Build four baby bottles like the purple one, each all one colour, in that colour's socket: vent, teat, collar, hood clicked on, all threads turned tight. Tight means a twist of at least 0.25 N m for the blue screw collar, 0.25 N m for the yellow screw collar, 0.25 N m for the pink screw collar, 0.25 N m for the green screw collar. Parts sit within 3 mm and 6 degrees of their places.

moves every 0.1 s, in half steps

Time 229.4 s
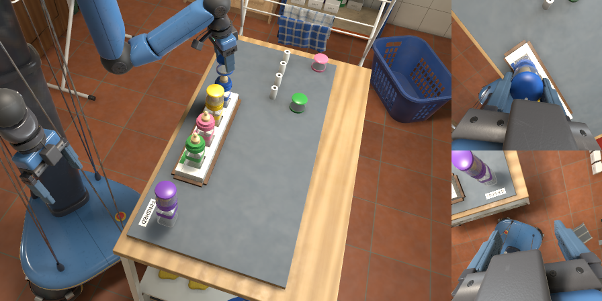C553 R420715380530595487461500408094e343707412 L514726503518598508549499413051e435707482

hold
L502520501499500506500
L502542501499500511500
L500550500
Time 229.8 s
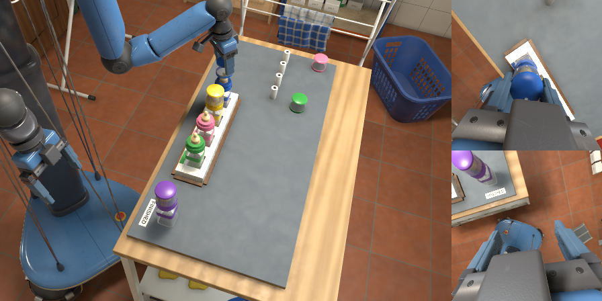C553 R419715380530595487461500408094e343707412 L514729503514599508549500413051e435707482

L500548500
L497538501
L497524501
L500510500
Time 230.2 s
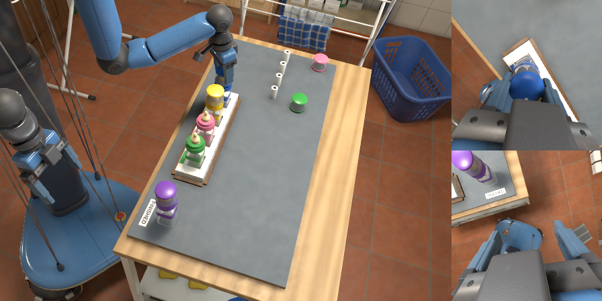C553 R420715380530595487461500408094e343707412 L513739504513599508549500413054e432707481

L500502500
hold
hold
L500506500
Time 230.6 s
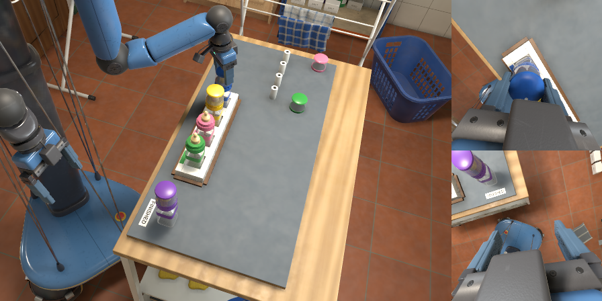C553 R420715380530595487461500408094e343707412 L514740504513599508549500413055e432707481

L500512500
L498516499
L500522500
L500528500
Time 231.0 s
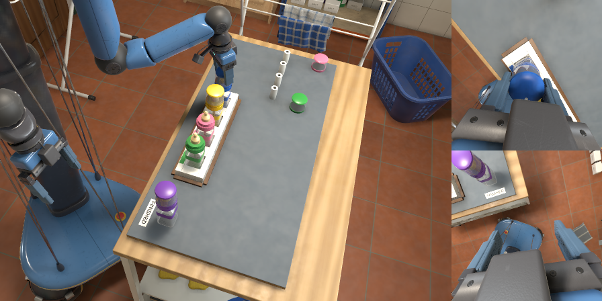C553 R419715380530595487461500408094e343707412 L514740503514599508549500413055e432707481

L499532502
hold
L498530499
L500516500
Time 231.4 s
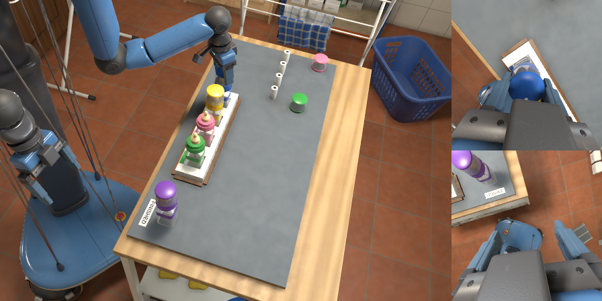C553 R419715379530594487461500408094e342707412 L514740503515599508549500413055e432707481

L499502502
L499500502
hold
hold
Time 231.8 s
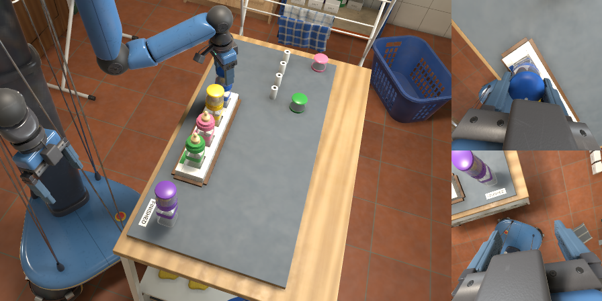C553 R420715380530595487461500408094e343707412 L514740504513599507549500413055e432707481

hold
hold
hold
L498500499501500503515
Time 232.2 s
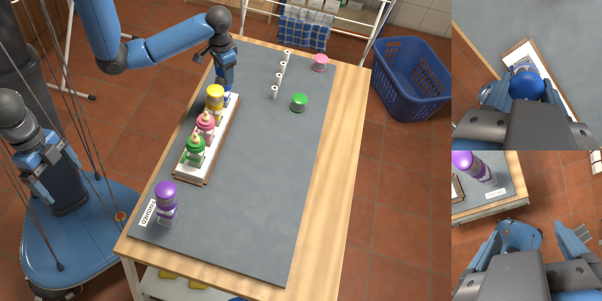C553 R419715380530595487461500408094e343707412 L514740504514599508549500413055e432707481

hold
hold
hold
hold
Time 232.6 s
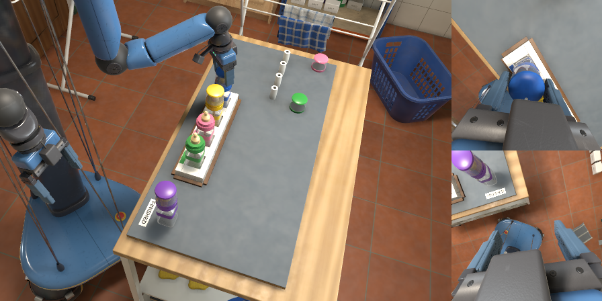C553 R420715380530595487461500408094e343707412 L514740503514599508549500413062e432707481

hold
L502488501
L502470501499500502500
L500452500500500500500
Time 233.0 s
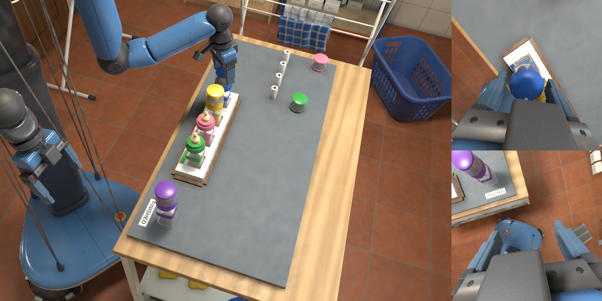C553 R420715380530595487461500408094e343707412 L514737504513599508549500413070e433707482

L500440500500500496500
L498450499501500494500
L497478501
hold
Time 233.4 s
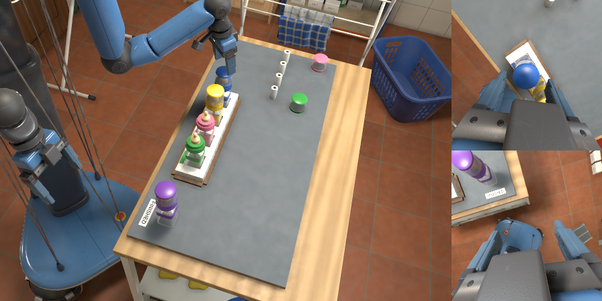C553 R419715380530595487461500408094e343707412 L513727504516598508549500413070e435707482

L500500500
hold
B499501500
B497503498
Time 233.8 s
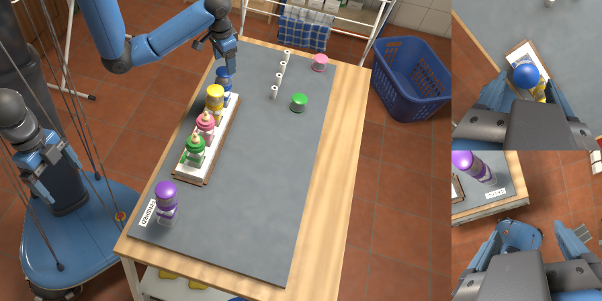C553 R420715380530595487461500408094e343707412 L513727504516598508549500413070e435707482

B494506496
B491509494
B488512493
B485514491
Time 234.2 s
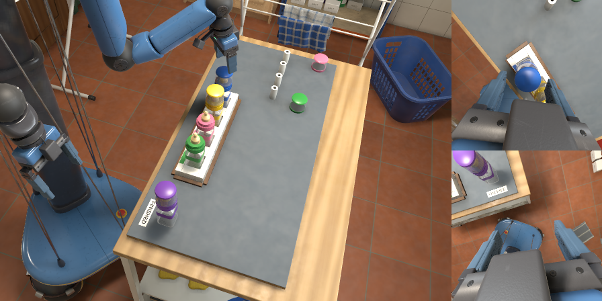C553 R419715384530595487459500409094e342707418 L515727506516598508547500412070e436707486

B482517489
B480520487
B477523486
B475525485
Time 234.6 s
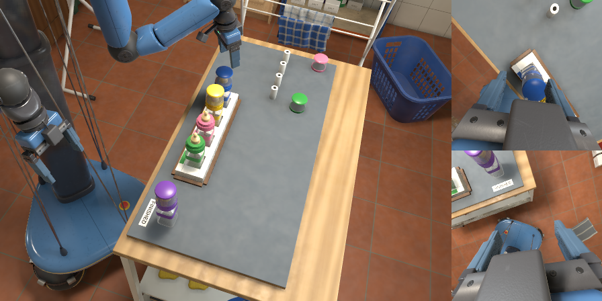C553 R417715395529595486456500410094e342707432 L518727513516598508544500410070e438707496

B473527484
B472528482
B470530481
B468532480
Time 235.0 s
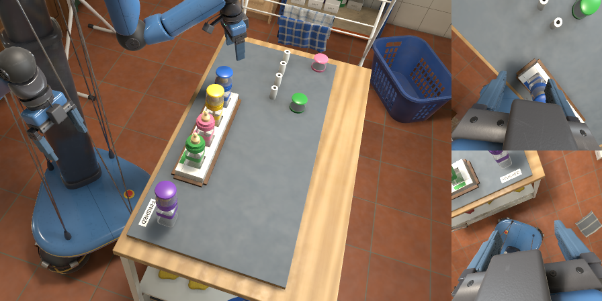C553 R416715410528595484451500413094e343707451 L522727523517598507539500408070e443707510

B467533479
B466534479
B466534479
B465535478
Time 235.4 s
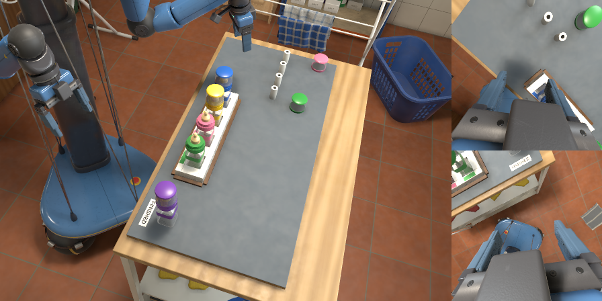C553 R415715429527595482445500416094e345707474 L529727534517598505533500406070e448707527

B465535478
B465535478
B466534479
B467534479
